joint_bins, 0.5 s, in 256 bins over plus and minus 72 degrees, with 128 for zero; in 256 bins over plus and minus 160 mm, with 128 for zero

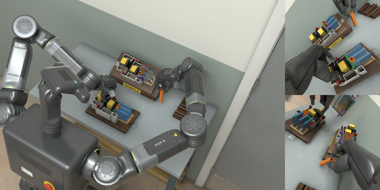R joints 112 36 -101 67 135 -74 -67, 581 -167 106, 0 0 -100, -3 100 0, 2, tips 15 34 124, 17 57 125, 6 44 67, -10 40 60, -21 39 54. L joints 135 21 -109 127 77 -74 105, 413 16 113, 0 1 -100, -100 6 0, 25, tips 15 -19 124, 15 -74 126, 7 -44 74, -10 -40 65, -22 -39 59. Torso joints 185. Base. Camera -345 -509 1277, 57 27 -78, 50 -86 7

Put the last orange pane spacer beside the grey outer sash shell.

145 133 129 161 126 136 159 0 128 128 128 128 128 128 128 129 125 127 129 126 128 129 126 127 178 119 128 134 156 45 66 128 128 128 128 128 128 128 128 128 128 128 128 128 128 128 128 128 128 128
